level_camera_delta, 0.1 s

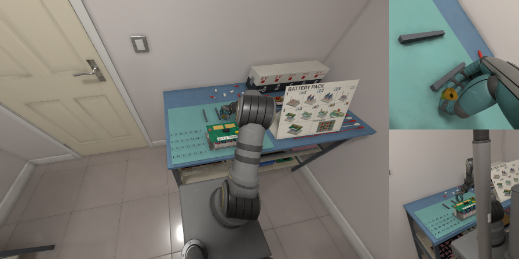R 188 618 576, 0 100 1, -43 0 90, 17, tips 13 24 104, 17 53 105, 3 54 105. Base. Camera 652, 0 80 61, 100 0 0

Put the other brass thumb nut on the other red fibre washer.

R481484484500458500485t501512497i499493498m501494498 B500500500
